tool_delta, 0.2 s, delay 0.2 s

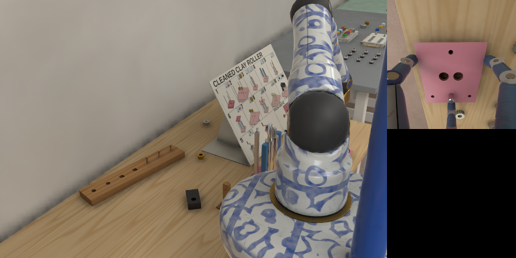R 398 760 1171, -1 100 0, -41 -1 91, 130, tips 0 -74 147, 62 36 147, -64 37 147. Base. Camera 785, -2 48 87, 100 5 0

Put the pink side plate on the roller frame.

R500500500500500500478t500521502i474483502m526485503 B500500500
